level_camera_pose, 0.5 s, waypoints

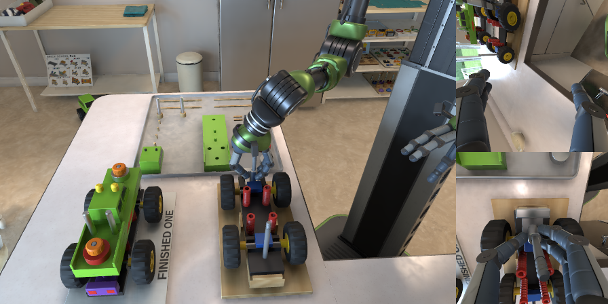R 59 552 602, 7 99 8, 99 -8 14, 12, tips 0 -15 145, 12 18 147, -12 12 145. L 426 468 533, -66 72 -23, 68 69 23, 126, tips 0 75 145, 12 -74 147, -12 -74 147. Base. Camera 1567, 0 63 78, 100 0 0
R515638400507599508599492514012t500500500i500500500m500500500 L607617383434572477568569523126t500500500i500500500m500500500 B500500500

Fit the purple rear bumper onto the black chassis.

R515624402506600507599493513023t500494501i500502500m500508501 L606617383
